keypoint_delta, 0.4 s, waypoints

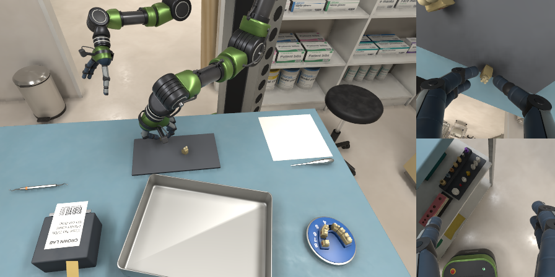R -427 663 873, -33 87 -36, -71 1 70, 126, tips 0 -75 146, 12 74 147, -12 74 147. L -136 666 606, 5 94 35, -91 19 -37, 26, tips 0 19 145, 12 -18 146, -12 -29 147. Base. Camera 703, 2 75 66, 100 -3 0

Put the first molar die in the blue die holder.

R500500500 L499500501511498502492502494t500493500i500507500m500500500 B500500500
